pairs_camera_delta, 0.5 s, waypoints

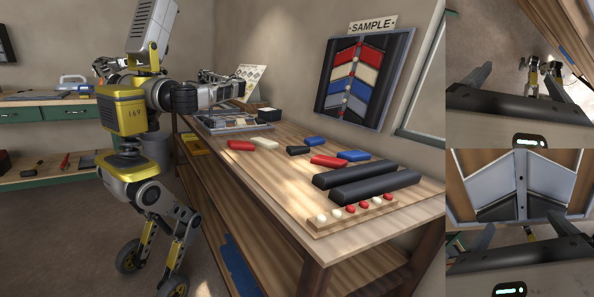R -100 -205 1208, -1 94 34, 54 29 -79, 110. L -387 -309 1230, -3 92 39, 79 26 -56, 110. Base. Camera 364, 3 -92 -39

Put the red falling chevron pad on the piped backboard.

R: position x=+88 y=+68 z=-150 rotation rx=-1.3 ry=-33.2 rz=-9.6 | L: position x=+0 y=+0 z=+0 | base forward=+0 left=+0 turn_left=+0.0
